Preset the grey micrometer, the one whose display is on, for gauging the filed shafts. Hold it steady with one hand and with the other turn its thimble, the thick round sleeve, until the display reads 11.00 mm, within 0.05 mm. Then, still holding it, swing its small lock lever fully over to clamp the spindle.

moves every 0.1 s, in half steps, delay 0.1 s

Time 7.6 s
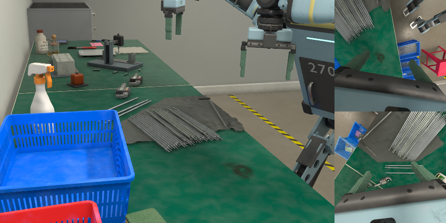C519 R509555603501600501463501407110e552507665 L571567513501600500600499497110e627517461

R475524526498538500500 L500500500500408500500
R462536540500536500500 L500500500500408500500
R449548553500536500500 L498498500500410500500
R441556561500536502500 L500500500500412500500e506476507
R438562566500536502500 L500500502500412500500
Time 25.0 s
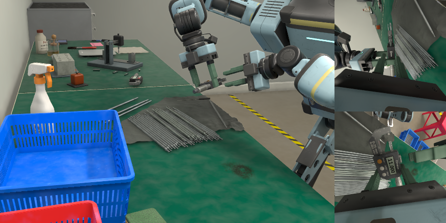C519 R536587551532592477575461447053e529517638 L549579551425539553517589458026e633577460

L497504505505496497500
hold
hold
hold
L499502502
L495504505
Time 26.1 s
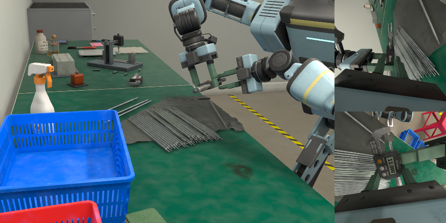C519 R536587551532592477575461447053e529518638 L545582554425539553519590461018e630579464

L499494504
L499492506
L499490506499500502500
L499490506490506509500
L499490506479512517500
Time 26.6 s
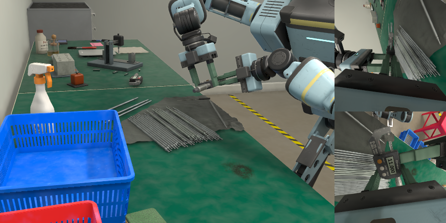C519 R536586551533592477576460448053e529518638 L545581554425540552518589458007e629578465

L499490506464520529500
L499490506448528539500
L500490508440532543500
L500490508440532543500
L500490508440532543500e484426492
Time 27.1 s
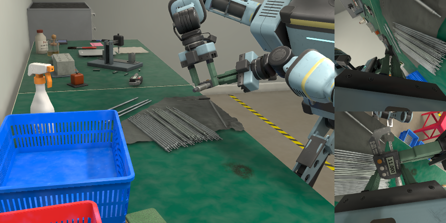C519 R536586551533592477576460448053e529518638 L545580555425540552479561423007e626563460

L500490508442532543500e485428495
L500492508455524533500e487444499
L500492508471516523500e492466502
L502492510483512514500e495480503
Le495484503
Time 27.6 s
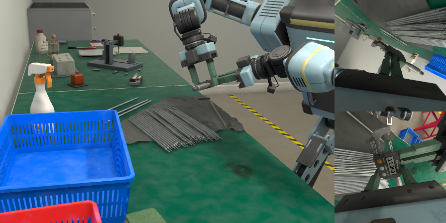C519 R536586551531591474576460449053e530518640 L545580555424540552456528415007e624552459

hold
hold
hold
L502496508494506508510
L503498505494506508508
R504504499508500498500 L505502497
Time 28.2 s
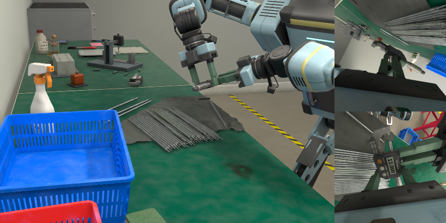C519 R536587551532592477576460448053e529518638 L545580555424539552454525415015e624552460

L511500487
R500498500 L528490479
R500498500500502500500 L544480469
R500498500505514497500 L555474462
R500498500510532491500 L558470459
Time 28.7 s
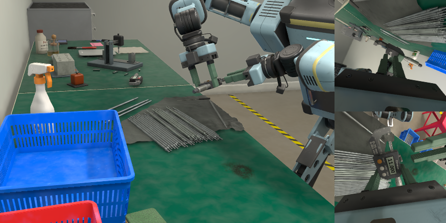C519 R536587551532592478572461443053e529517637 L554576549424539553453523415015e631549452

R500498500519558485500 L554472460
R500498502526576481500 L547474466500500500540
R500498500523566484500 L532484478500500500540e531476476
R498498500518548488500 L516492488500500500540e518486488
R497500505515536492500 L505496497500500500540e507494494
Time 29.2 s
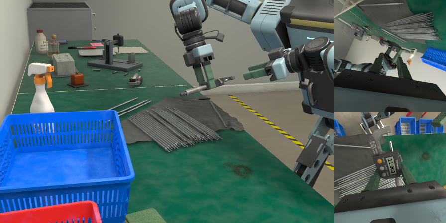C519 R536587551532592478526469408053e530513636 L565571541424539553453523415052e641544444

R494502508514532497500 L502500500500500500540
R486504518514532499500 L500500500500500500540
R476504530514534499500 L500498500500500500529
R466508547514534499500
R457512560514534499500
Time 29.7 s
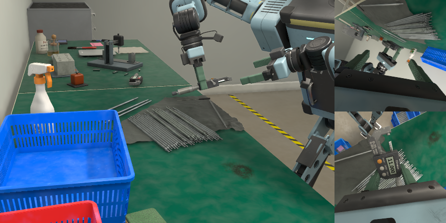C519 R531588558527595481494482402053e533511640 L565571541424539553453523415110e641544444

R447514572512534499500
R441516582512534499500
R436520587513534501500
R434520588513534501500
R435518589513534501500
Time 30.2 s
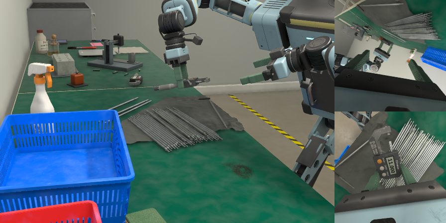C519 R515593580521596484463493408053e537520655 L565571541424539553453523415110e641544444

R435518589513534501500
R435518589513534501500
R433518590511536502500
R433518590511536502500
R435520589511534502500
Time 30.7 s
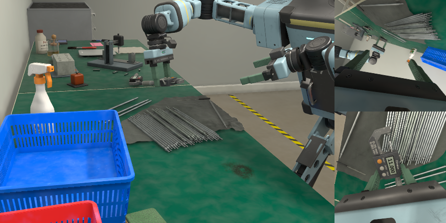C519 R497599604516598488434501425053e542533665 L565571541424539553453523415110e641544444

R435518589511534504500
R433518590509536504500
R433518590509534504500
R433518590509534504500
R433514588507536504500
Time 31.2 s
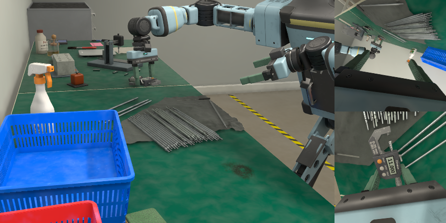C519 R480605628510599492413505451053e542536665 L565571541424539553453523415110e641544444

R432516586507536504500
R435516581508536506500
R441514574508536506500
R451512561506536507500
R462512548505536505500
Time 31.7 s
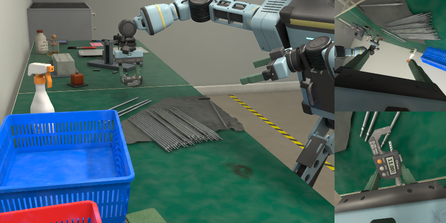C519 R464609649504600496401503484053e535532656 L565571541424539553453523415110e641544444

R473518533505534505500
R482526519503528505500
R492532508503518503500
R497536503500508502500
R498534500
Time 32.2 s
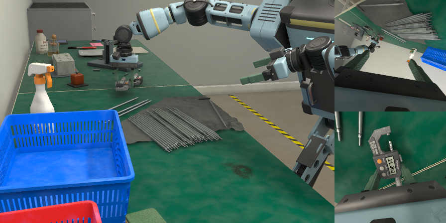C519 R459617654500600499400500506053e532535651 L565571541424539553453523415110e641544444

R500532500
R500522498
R502512500
R500504500
R500506500500500500525
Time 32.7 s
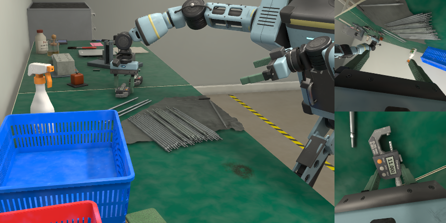C519 R459622654500600499400500506053e531538649 L565570541424539553453523415110e641544444

hold
hold
hold
hold
hold
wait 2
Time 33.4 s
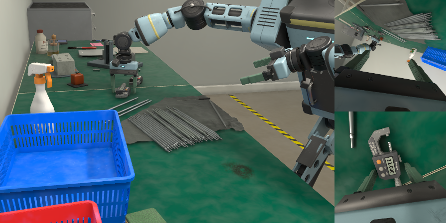C519 R459622654500600499400500506078e530538649 L565571541424539553453523415110e641544444

R504496501
R505482503
R502448501 L500500500
R502420501
R500408500
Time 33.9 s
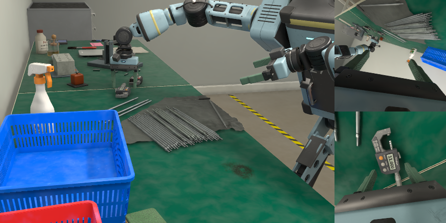C519 R460612654500600499400500506078e533533653 L565571541424539553453523415110e641544444

R500414502500502500532
R500440502
R502468501
R502486501
R500496500
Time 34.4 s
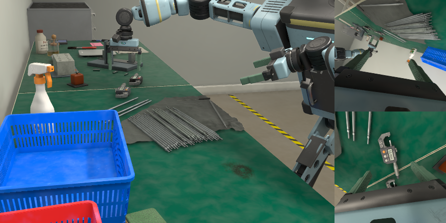C519 R460598655499600499400499507110e536529656 L565571541424539553453523415110e641544444

hold
hold
hold
hold
hold
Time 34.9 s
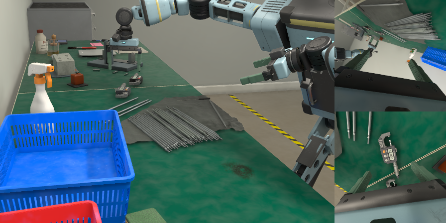C519 R460598655500600499400500506110e536529656 L565571541424539553453523415110e641544444

hold
hold
hold
hold
hold
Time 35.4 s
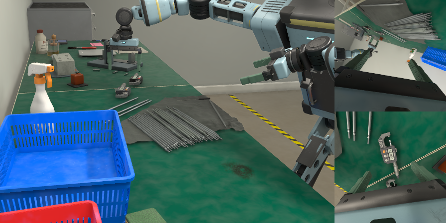C519 R460598655500600499400500506110e536529656 L565571541424539553453523415110e641544444

hold
hold
hold
hold
hold
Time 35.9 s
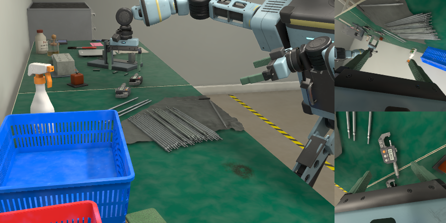C519 R460598655500600499400500506110e536529656 L565571541424539553453523415110e641544444

hold
hold
hold
hold
hold
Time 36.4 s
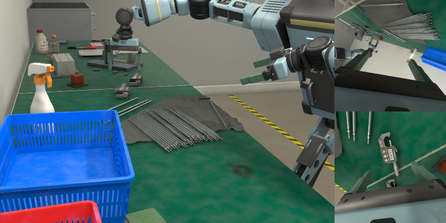C519 R460598655500600499400500506110e536529656 L565571541424539553453523415110e641544444

done
